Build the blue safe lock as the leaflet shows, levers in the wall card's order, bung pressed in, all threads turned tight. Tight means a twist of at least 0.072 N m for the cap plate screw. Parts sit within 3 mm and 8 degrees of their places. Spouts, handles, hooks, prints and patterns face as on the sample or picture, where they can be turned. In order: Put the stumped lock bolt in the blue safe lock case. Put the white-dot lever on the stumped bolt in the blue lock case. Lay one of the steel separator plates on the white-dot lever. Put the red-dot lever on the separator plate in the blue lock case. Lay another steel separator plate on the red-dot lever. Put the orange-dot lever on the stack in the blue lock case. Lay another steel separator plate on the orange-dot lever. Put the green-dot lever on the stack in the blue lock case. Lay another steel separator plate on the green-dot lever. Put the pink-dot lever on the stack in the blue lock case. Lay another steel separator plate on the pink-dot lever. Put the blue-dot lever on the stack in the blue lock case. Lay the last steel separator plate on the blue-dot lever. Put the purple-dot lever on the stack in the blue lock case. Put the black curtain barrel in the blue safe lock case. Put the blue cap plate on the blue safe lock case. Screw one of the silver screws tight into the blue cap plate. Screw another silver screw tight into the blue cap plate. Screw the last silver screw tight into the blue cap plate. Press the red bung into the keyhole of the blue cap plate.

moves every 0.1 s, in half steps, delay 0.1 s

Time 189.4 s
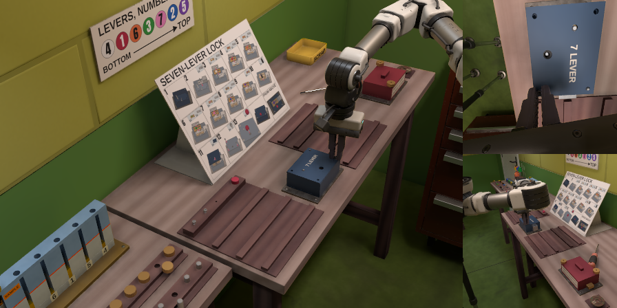C536 R557712528500600500409500540007e618642595

hold
R500502500500496500500
R501500502500462500500
R501500502500416500500
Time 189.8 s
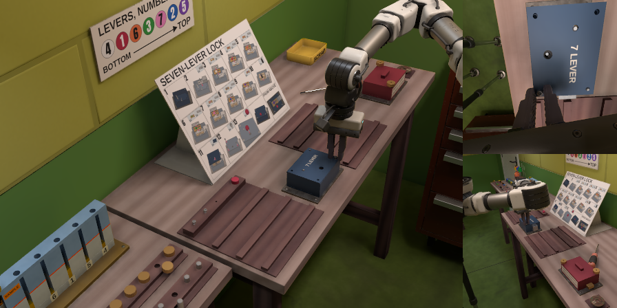C536 R557712528500600500405500531013e618642595

R498500501500388500500
R498502501500382500500
R500500500500382500500
R500500500498382501500
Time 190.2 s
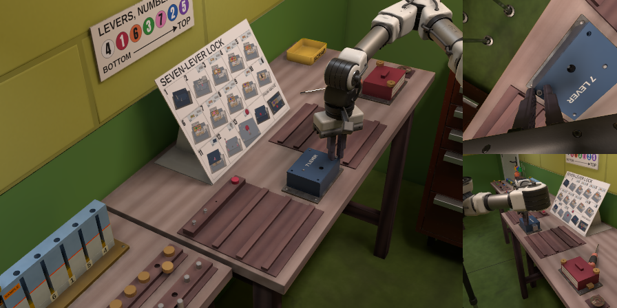C536 R557712529501600500413501451013e617644595

R500500500498382501500e502520503
R500500500499382503500
R500500500499380503500
R500500500500380500500
